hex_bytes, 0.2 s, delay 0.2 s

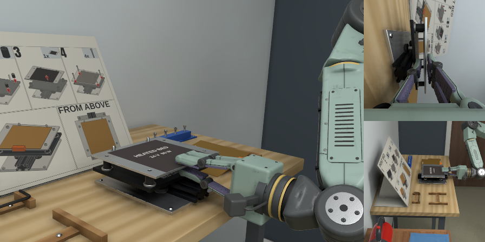R 24 199 567, -78 -3 62, 3 -100 -2, 13. Base. Camera 259, 1 21 98, 100 -5 0

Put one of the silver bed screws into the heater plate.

805894708800800800E43800800800
